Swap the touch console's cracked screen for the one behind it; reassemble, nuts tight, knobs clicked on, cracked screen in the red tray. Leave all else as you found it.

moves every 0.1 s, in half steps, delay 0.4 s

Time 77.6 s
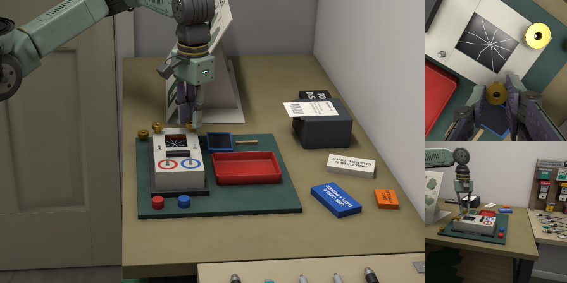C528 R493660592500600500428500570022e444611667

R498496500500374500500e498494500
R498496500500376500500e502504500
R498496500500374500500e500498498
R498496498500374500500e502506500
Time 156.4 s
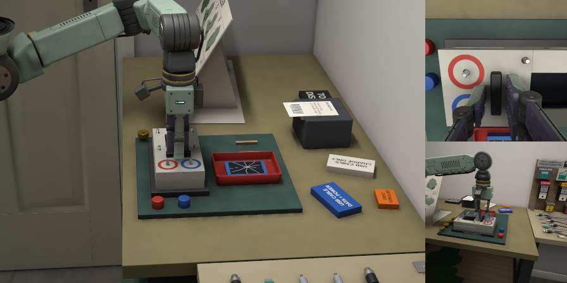C528 R487663564500600500489500599023e459619648

R482476559500384500500
R477490573500376500500e446466565
R477498581500376500500e447486569
R477500583500376502500e447498569
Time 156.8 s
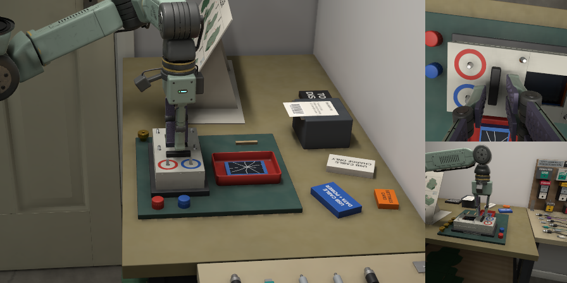C528 R486657565500600500471500596023e457614649

R476500585500374502500e446504567
R474500585502374502500e436492562
R475502579502376502500e442502558
R477506577502374500500e436498556
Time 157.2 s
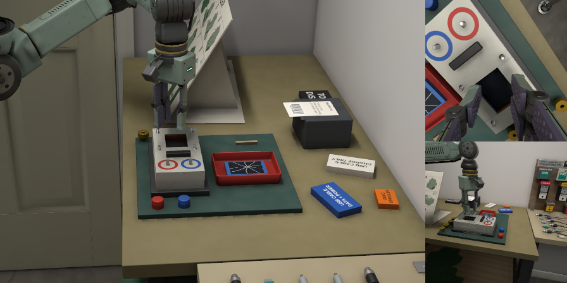C528 R482654579501600500409501542034e447608661

R482520563500376500500e451512547
R487536547500376500500e464516536
R492552528500382502500e482524525
R495560512502394502500e491514513
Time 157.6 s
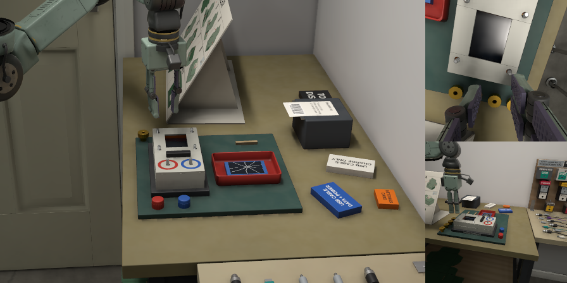C528 R477654596500600500410500455034e434608675

R498550504502420502500e500514506
R500526500500458500500e502510502
hold
R500500500
